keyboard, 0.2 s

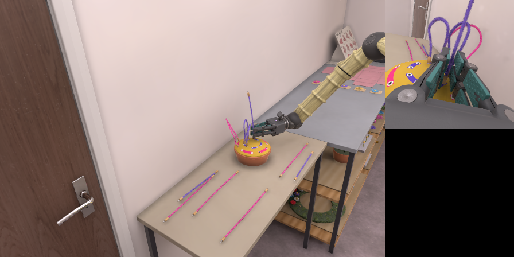R 251 721 1262, -94 0 -35, -35 0 94, 12. Base. Camera 847, -4 48 88, 100 8 0

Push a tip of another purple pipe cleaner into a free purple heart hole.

> r1 z12
